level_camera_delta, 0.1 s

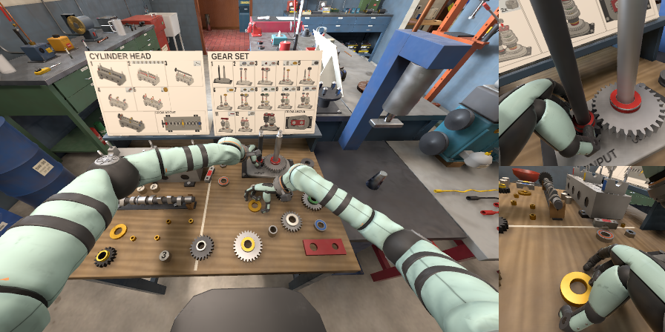R 19 543 290, -34 84 -42, -78 0 63, 40, tips 13 3 97, 13 76 98, 5 37 62. L 46 500 471, 54 84 -2, -4 0 -100, 14, tips 14 -20 91, 14 -56 92, 5 -38 53. Base. Head -1 41. Camera 549, 0 75 66, 100 0 0

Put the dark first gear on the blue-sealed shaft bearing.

R500502500500500500501t496500500i500500500m500500500 L501500500500500500486t501489495i503513494m500500500 B500500500
